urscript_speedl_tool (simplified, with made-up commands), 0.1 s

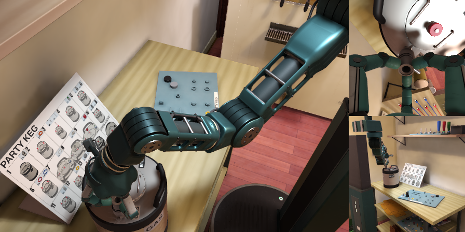R -121 625 314, 0 100 -3, 99 1 16, 22, tips 0 -20 134, 16 9 134, -17 10 134. Base. Camera 1705, 0 73 68, 100 0 0

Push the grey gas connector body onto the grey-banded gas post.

speedl(in_tool([-0.001, -0.001, -0.043, 0.00, 0.00, 0.00]), a=5)
rq_move(244)
set_thumb([0.000, 0.000, 0.000])
set_index([0.000, 0.000, 0.000])
set_middle([0.000, 0.000, 0.000])
set_base([0.000, 0.000, 0.00])
